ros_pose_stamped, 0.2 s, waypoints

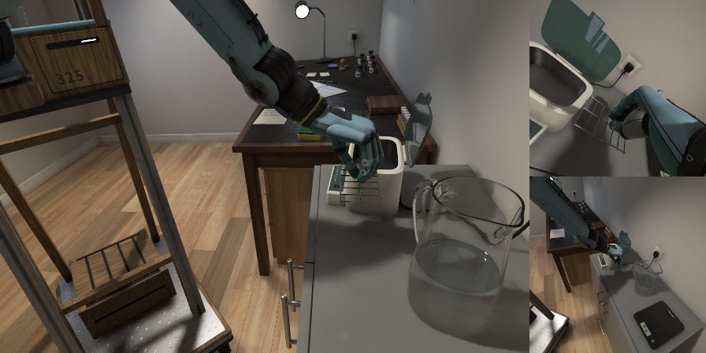R 782 461 159, 16 12 -98, 72 66 20, 0, tips 15 40 125, 22 54 125, 4 55 125, -13 49 122, -28 51 109. Camera 1120 49 459, -74 45 -50, 56 82 -10
pose: {position: {x: 0.7816, y: 0.4605, z: 0.1593}, orientation: {x: 0.400, y: 0.911, z: 0.088, w: 0.048}}
gripper: {position: 0.0000}
thumb: {thumb_x: 0.0150, thumb_y: 0.0401, thumb_z: 0.1245}
index: {index_x: 0.0216, index_y: 0.0542, index_z: 0.1254}
middle: {middle_x: 0.0038, middle_y: 0.0555, middle_z: 0.1255}
ring: {ring_x: -0.0126, ring_y: 0.0490, ring_z: 0.1220}
little: {little_x: -0.0277, little_y: 0.0509, little_z: 0.1092}

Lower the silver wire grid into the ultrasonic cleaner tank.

pose: {position: {x: 0.7559, y: 0.5097, z: 0.1808}, orientation: {x: 0.421, y: 0.902, z: 0.079, w: 0.056}}
gripper: {position: 0.0006}
thumb: {thumb_x: 0.0159, thumb_y: 0.0457, thumb_z: 0.1226}
index: {index_x: 0.0212, index_y: 0.0508, index_z: 0.1242}
middle: {middle_x: 0.0039, middle_y: 0.0536, middle_z: 0.1247}
little: {little_x: -0.0277, little_y: 0.0504, little_z: 0.1091}
